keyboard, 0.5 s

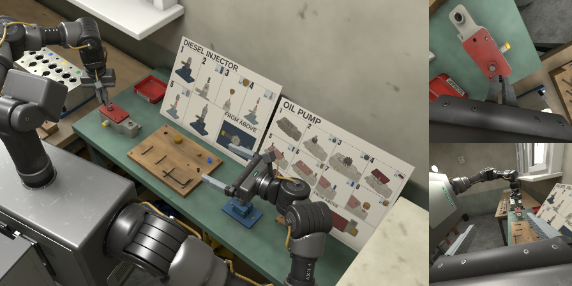R 6 896 747, -82 7 57, 57 -3 82, 110. L -407 1100 1217, 0 100 0, -100 0 -5, 9. Camera 1191, -1 74 67, 100 1 0

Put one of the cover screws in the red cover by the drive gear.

L> f8 x8
